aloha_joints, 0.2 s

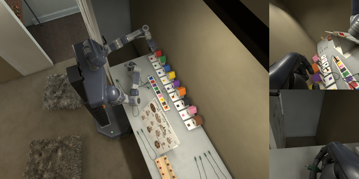R joints -11 35 -54 74 52 -56 5, 340 231 103, -38 25 -89, 50 87 3, 1, tips 18 34 106, 19 56 108, 7 44 64, -10 41 57, -22 41 52. L joints 34 66 -45 43 108 -98 -84, 579 187 283, 0 -50 -87, -1 87 -50, 12, tips 18 -28 106, 18 -65 107, 7 -44 75, -10 -41 66, -21 -39 59. Torso joints 618. Base. Camera 79 -742 1607, 14 43 -89, 93 -37 -3
[0.597, 1.157, -0.782, 0.742, 1.893, -1.703, -1.471, 0.12, 0.018, -0.028, 0.106, 0.018, -0.065, 0.107, 0.007, -0.044, 0.075, -0.010, -0.041, 0.066, -0.021, -0.039, 0.059, -0.199, 0.613, -0.939, 1.290, 0.901, -0.970, 0.085, 0.01, 0.018, 0.034, 0.106, 0.019, 0.056, 0.108, 0.007, 0.044, 0.064, -0.010, 0.041, 0.057, -0.022, 0.041, 0.052, 0.618, 0.000, 0.000, 0.000]

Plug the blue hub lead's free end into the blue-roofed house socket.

[0.597, 1.157, -0.782, 0.742, 1.892, -1.703, -1.470, 0.13, 0.018, -0.027, 0.106, 0.018, -0.065, 0.107, 0.007, -0.044, 0.074, -0.011, -0.040, 0.066, -0.022, -0.039, 0.060, -0.160, 0.679, -0.936, 1.436, 0.867, -1.056, 0.203, 0.00, 0.018, 0.040, 0.103, 0.020, 0.050, 0.105, 0.007, 0.045, 0.064, -0.010, 0.042, 0.056, -0.021, 0.042, 0.052, 0.618, 0.000, 0.000, 0.000]
